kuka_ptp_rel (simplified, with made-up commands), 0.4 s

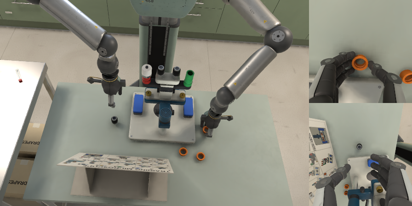R joints 113 35 -127 115 -62 9 -14, 472 -187 226, -1 1 -100, -100 0 1, 49, tips 0 -34 144, 23 33 146, 0 33 146, -23 33 147. L joints 83 40 -125 92 -51 -6 -39, 492 266 22, 0 -1 -100, 100 -1 0, 36, tips 0 26 145, 23 -21 146, 0 -27 147, -23 -21 146. Torso joints 789. Base. Camera 1100 -31 1182, -54 2 -84, -4 100 5

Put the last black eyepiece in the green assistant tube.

R: PTP_REL {A1 -15.03, A2 0.48, A3 2.29, A4 -7.70, A5 1.62, A6 -10.53, A7 -6.31}
R: GRIP(49.4)
L: PTP_REL {A1 0.56, A2 0.34, A3 0.11, A4 0.69, A5 -0.47, A6 0.04, A7 0.24}
L: GRIP(21.0)
SET_torso({t1 -4.8})
